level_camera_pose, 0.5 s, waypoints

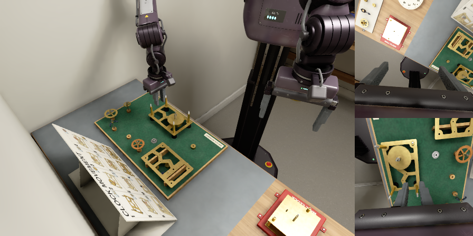R -83 645 736, 0 100 -1, -73 -1 -68, 22. L 257 404 391, 0 100 0, -92 0 38, 110. Base. Camera 811, -1 71 70, 100 2 0
R479661434500600499427499432022 L564601348500600500408500538110 B500500500

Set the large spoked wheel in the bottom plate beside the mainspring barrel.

R434664442499600499427499432022
